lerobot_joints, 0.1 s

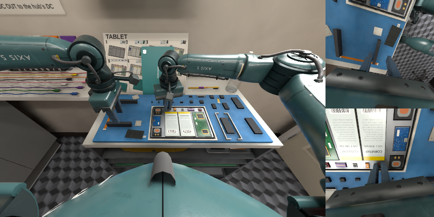R joints 95 17 -96 89 -85 86 59, 464 -23 31, 0 -1 -100, -22 97 0, 9. L joints 116 47 -106 123 -73 83 -17, 365 162 93, 0 0 -100, -100 -1 0, 39. Torso joints 259. Base. Head 0 46. Camera 110 0 388, 70 0 -72, 0 -100 0
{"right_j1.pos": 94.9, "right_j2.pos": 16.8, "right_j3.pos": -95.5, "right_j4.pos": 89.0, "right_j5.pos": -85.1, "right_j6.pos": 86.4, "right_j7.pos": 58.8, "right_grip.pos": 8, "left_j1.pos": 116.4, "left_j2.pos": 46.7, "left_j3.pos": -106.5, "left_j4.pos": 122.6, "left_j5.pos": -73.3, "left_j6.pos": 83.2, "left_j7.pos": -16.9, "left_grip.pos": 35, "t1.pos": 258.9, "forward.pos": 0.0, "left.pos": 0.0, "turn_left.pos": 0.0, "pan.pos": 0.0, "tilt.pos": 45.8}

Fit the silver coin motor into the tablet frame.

{"right_j1.pos": 94.8, "right_j2.pos": 17.0, "right_j3.pos": -95.6, "right_j4.pos": 89.2, "right_j5.pos": -85.3, "right_j6.pos": 86.2, "right_j7.pos": 58.8, "right_grip.pos": 0, "left_j1.pos": 116.4, "left_j2.pos": 46.7, "left_j3.pos": -106.5, "left_j4.pos": 122.6, "left_j5.pos": -73.3, "left_j6.pos": 83.2, "left_j7.pos": -16.9, "left_grip.pos": 35, "t1.pos": 258.9, "forward.pos": 0.2, "left.pos": 0.0, "turn_left.pos": 0.0, "pan.pos": 0.0, "tilt.pos": 45.7}
